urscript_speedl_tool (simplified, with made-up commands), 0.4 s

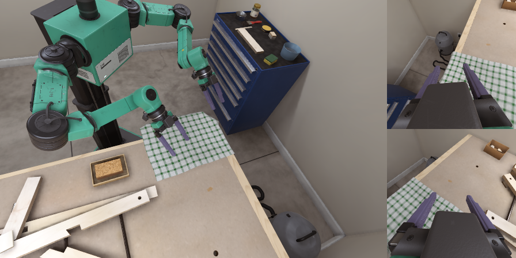R 42 684 378, 59 70 -41, -58 0 -82, 77. L 211 681 613, 52 70 -49, -69 0 -73, 59. Camera 897, 12 82 55, 99 -14 0

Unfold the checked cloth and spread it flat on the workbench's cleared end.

right: speedl(in_tool([-0.061, 0.001, 0.056, 0.00, 0.00, 0.00]), a=5)
right: rq_move(10)
left: speedl(in_tool([-0.060, -0.002, 0.056, 0.00, 0.00, 0.00]), a=5)
left: rq_move(67)
